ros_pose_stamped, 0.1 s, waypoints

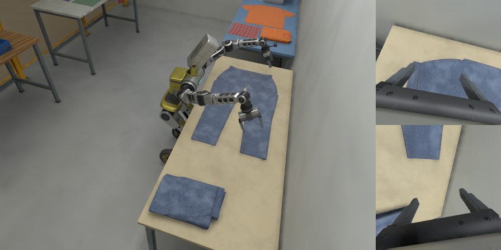R 575 -510 1099, 47 -20 -86, 86 32 40, 100. L 626 445 1005, 56 -1 -83, -1 -100 0, 110. Base. Camera 482 -1662 2205, -18 67 -72, 95 30 4
right_pose: {position: {x: 0.5749, y: -0.5102, z: 1.0985}, orientation: {x: 0.578, y: 0.772, z: 0.064, w: 0.258}}
right_gripper: {position: 0.1000}
left_pose: {position: {x: 0.6261, y: 0.4451, z: 1.0051}, orientation: {x: 0.956, y: -0.007, z: 0.295, w: 0.002}}
left_gripper: {position: 0.1100}
base: {forward: 0.0000, left: 0.0000, turn_left: 0.000}

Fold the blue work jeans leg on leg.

right_pose: {position: {x: 0.5810, y: -0.5068, z: 1.0921}, orientation: {x: 0.606, y: 0.750, z: 0.084, w: 0.253}}
left_pose: {position: {x: 0.6257, y: 0.4455, z: 1.0053}, orientation: {x: 0.955, y: -0.010, z: 0.295, w: 0.007}}
base: {forward: 0.0002, left: 0.0000, turn_left: 0.000}
